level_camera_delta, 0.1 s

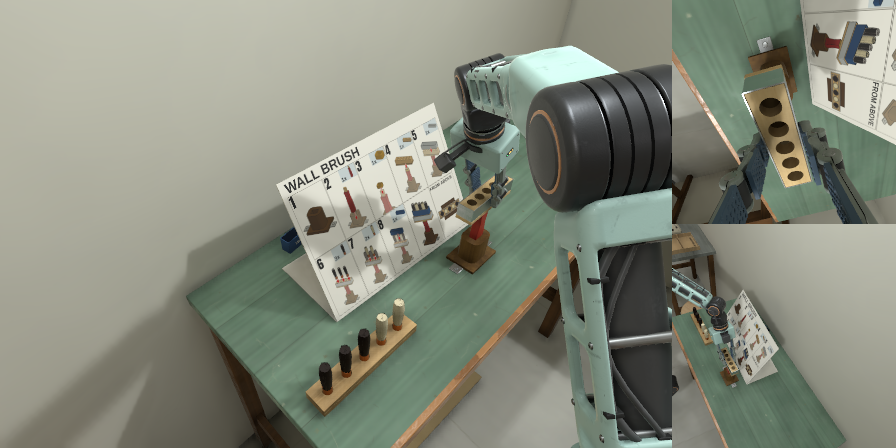R 266 563 671, 25 94 25, -68 -1 73, 36. Base. Camera 751, -3 69 73, 100 5 0

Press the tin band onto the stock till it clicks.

R499499499499500501489 B500500500
